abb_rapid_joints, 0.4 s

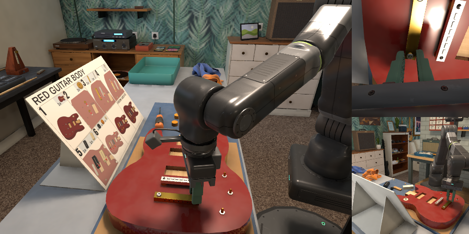R joints -59 41 65 0 74 30, 411 463 83, 0 0 -100, 49 -87 0, 18. Torso joints 337. Camera 307 824 471, 34 -82 -47, -92 -39 0
MoveAbsJ [-59.2,40.9,65.2,0.1,73.7,29.8], vmax, fine, tool0;
g_MoveTo 17.7;
Set_torso [337.3];

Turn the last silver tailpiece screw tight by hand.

MoveAbsJ [-59.2,41.0,65.0,0.1,74.0,-25.0], vmax, fine, tool0;
